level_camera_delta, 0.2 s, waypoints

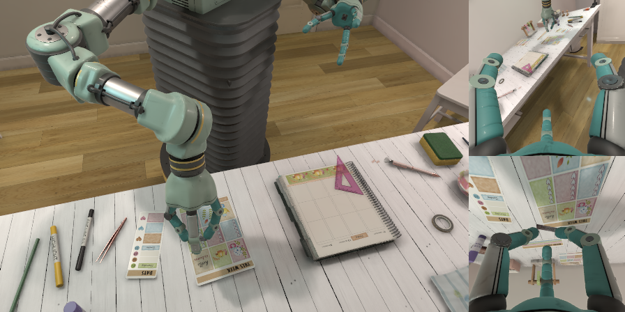R -68 553 286, 5 92 -38, 91 -20 -36, 32, tips 0 -24 146, 21 12 146, -21 12 147. L 285 431 840, -46 29 -84, -89 -12 44, 142, tips 0 82 147, 71 -41 147, -71 -41 147. Camera 632, 1 74 67, 100 -1 0

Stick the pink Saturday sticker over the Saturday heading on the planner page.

R565494504488496497499t500500500i500499500m500500499 L500500500500500500500
